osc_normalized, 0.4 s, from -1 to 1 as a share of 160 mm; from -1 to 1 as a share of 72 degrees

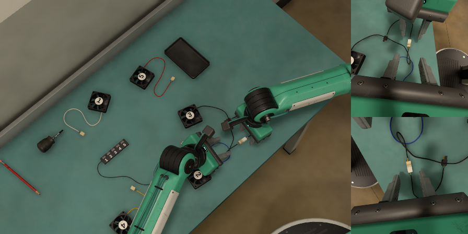R 526 85 41, -2 8 -100, 99 13 -1, 40. L 512 186 91, 10 -70 -71, -99 -13 -1, 40. Base. Camera 143 455 1489, 34 -13 -93, -44 -90 -4

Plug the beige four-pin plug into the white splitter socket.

[0.000, -0.002, 0.313, 0.002, -0.005, 0.001, 0.10, -0.001, 0.018, 0.044, 0.000, 0.000, 0.000, 0.27, 0.000, 0.000, 0.000]
